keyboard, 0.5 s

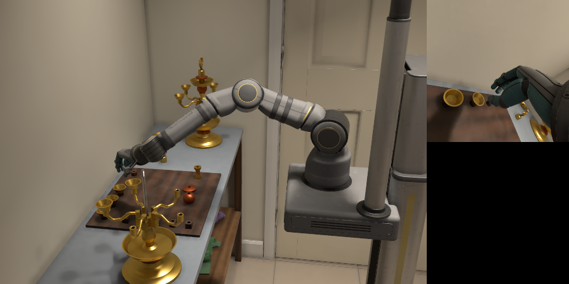R -309 735 1396, -26 93 28, -61 -38 70, 14, tips 12 26 105, 20 53 106, 5 53 105. Base. Camera 857, -1 42 91, 100 2 0

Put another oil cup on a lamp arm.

> a2 f21 w4 x1
